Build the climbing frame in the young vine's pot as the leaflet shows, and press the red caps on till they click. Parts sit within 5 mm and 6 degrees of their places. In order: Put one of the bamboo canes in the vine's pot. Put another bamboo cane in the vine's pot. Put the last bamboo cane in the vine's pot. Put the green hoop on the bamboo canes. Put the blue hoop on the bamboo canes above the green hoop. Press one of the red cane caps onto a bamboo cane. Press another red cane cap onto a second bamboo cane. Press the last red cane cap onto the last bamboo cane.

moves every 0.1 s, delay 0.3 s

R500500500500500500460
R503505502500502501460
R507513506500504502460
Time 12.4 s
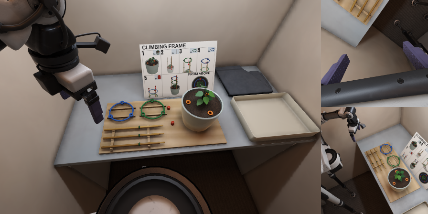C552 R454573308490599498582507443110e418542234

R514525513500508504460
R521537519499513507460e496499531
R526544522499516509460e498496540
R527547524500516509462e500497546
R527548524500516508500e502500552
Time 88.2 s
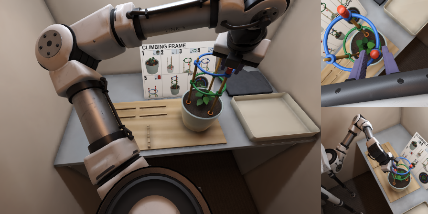C552 R557572345525588540586499448030e455543321

R494486526494490489500
R493493537492487484500e489519501
R493499544491485481500e488523501
R492502547491484480500
R492504548491484480500
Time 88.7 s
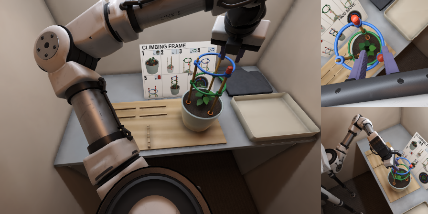C552 R556564351530587538589489455030e454545321

R492506548491483480500
R490510547490482481500e495528503
R488514546489482482500e496526502
R485521544489482483500e496526501
R483530542488482485500
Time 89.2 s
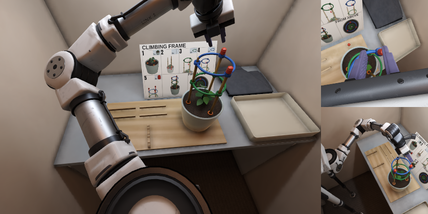C552 R552565376550579535586451488030e449560322

R480538536487482489500
R478546529486483493500
R477551521486485496500e496521497
R476555514486487499500e496520496
R476557508485488501500e496520495
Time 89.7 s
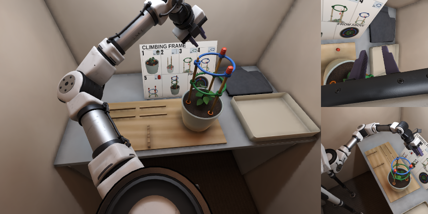C552 R542581400559572536565431532030e447578323

R477559504485488502500e497518496
R478558502484488501500e499519497
R481555500482487499500e501521497
R487548497481485495500e501519497
R495541494480484492500
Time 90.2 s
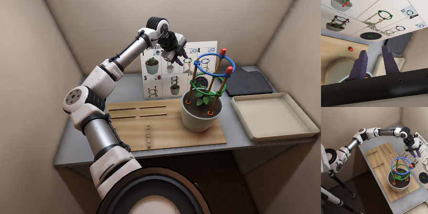C552 R531608407553580529554442561030e446586321

R505534490480486489500
R515530486480489487500
R523531482480492486500
R527532479480495486500
R528531479482498488500e514526498
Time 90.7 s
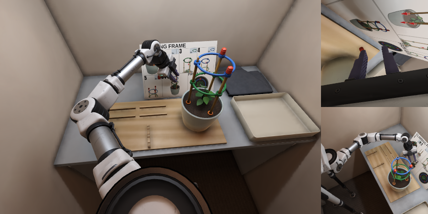C552 R526633405556581514528465589030e447598320

R526527481485499490500
R519519486489500492500
R512512491493500495500
R505505496
R502502498
